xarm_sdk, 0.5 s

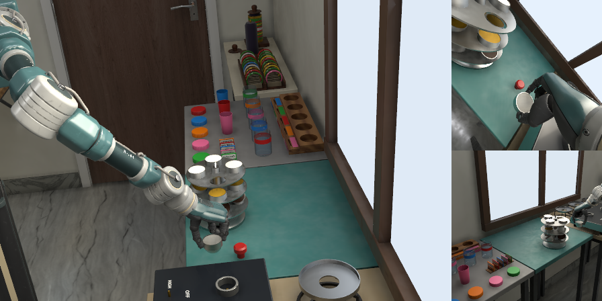R 432 -464 888, 1 0 -100, 100 5 1, 29, tips 15 15 124, 15 74 125, 7 45 62, -10 43 56, -22 41 51. Base. Camera 125 -1631 1745, 26 85 -46, 94 -34 -9
arm.set_servo_cartesian([432.3, -463.5, 887.7, 179.7, 0.1, 92.9])
arm.set_gripper_position(258)
arm.move_thumb(15.1, 15.4, 124.2)
arm.move_index(15.0, 73.7, 125.1)
arm.move_middle(6.6, 45.3, 62.3)
arm.move_ring(-9.9, 43.3, 55.5)
arm.move_little(-21.6, 41.4, 51.0)
base.move(0.0, 0.0, 0.0)

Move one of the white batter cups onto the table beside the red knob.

arm.set_servo_cartesian([427.6, -469.3, 851.5, 179.8, 0.0, 93.9])
arm.set_gripper_position(124)
arm.move_thumb(16.0, 27.9, 122.5)
arm.move_index(16.2, 61.7, 123.1)
arm.move_middle(6.6, 45.3, 62.2)
arm.move_ring(-10.0, 43.7, 55.2)
arm.move_little(-21.1, 40.9, 51.1)
base.move(-0.1, 0.1, 0.0)
